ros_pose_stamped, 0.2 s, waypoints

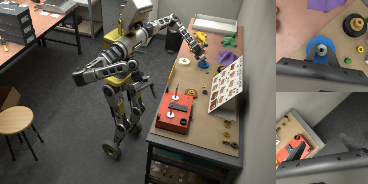R 441 -399 353, 55 -15 -82, -26 -97 0, 110. L 436 571 50, 37 44 -82, 78 -63 0, 33. Base. Camera 876 -1186 1232, -39 63 -67, 83 56 3
right_pose: {position: {x: 0.4414, y: -0.3989, z: 0.3530}, orientation: {x: 0.946, y: -0.123, z: 0.298, w: 0.039}}
right_gripper: {position: 0.1100}
left_pose: {position: {x: 0.4359, y: 0.5712, z: 0.0503}, orientation: {x: -0.860, y: -0.411, z: -0.273, w: 0.128}}
left_gripper: {position: 0.0331}
base: {forward: 0.0000, left: 0.0000, turn_left: 0.000}

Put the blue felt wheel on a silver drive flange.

right_pose: {position: {x: 0.4413, y: -0.3990, z: 0.3530}, orientation: {x: 0.946, y: -0.123, z: 0.298, w: 0.039}}
left_pose: {position: {x: 0.4356, y: 0.5627, z: 0.0762}, orientation: {x: -0.862, y: -0.407, z: -0.275, w: 0.126}}
left_gripper: {position: 0.0232}
